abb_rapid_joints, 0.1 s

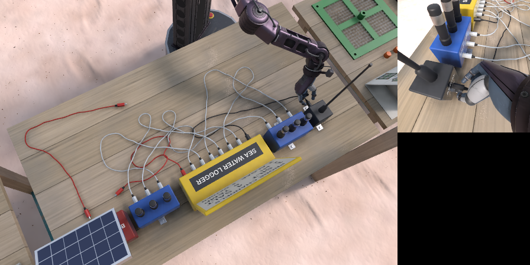R joints 80 42 -92 57 54 -76 167, 644 -397 56, 67 -5 -74, -51 -75 -41, 12, tips 8 24 103, 12 61 106, 6 37 54, -9 35 48, -18 35 44. Torso joints 632. Base. Camera 477 -1107 1231, -11 30 -95, 86 51 6
MoveAbsJ [79.5,41.8,-92.0,57.3,54.3,-75.5,166.6], vmax, fine, tool0;
g_MoveTo 12.4;
Set_thumb [8.0,23.9,103.2];
Set_index [12.3,60.6,105.6];
Set_middle [5.6,37.3,54.5];
Set_ring [-8.6,35.4,48.0];
Set_little [-18.5,34.6,44.1];
Set_torso [632.3];
Set_base [0.0,0.0,0.0];

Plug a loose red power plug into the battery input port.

MoveAbsJ [83.7,46.3,-94.0,66.8,59.2,-80.7,166.0], vmax, fine, tool0;
g_MoveTo 15.8;
Set_thumb [11.9,19.6,104.6];
Set_index [12.6,60.4,105.8];
Set_middle [5.6,36.7,59.6];
Set_ring [-8.6,33.4,52.0];
Set_little [-17.5,33.6,48.1];
